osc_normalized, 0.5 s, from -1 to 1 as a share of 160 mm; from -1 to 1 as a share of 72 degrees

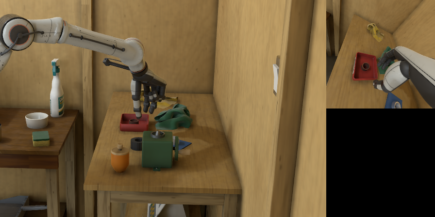R 715 331 83, 0 0 -100, 61 79 0, 56, tips 21 28 176, 34 105 178, 9 105 178, -14 57 94, -31 56 84. Camera 399 -1622 726, 19 93 -30, 98 -19 3

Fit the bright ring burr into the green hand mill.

[0.345, -0.599, -0.074, 0.000, 0.000, 0.000, 0.18, 0.000, 0.000, 0.000, 0.000, 0.000, 0.000, 0.000, 0.000, 0.000, 0.000, 0.000, 0.000, 0.000, 0.000, 0.000]
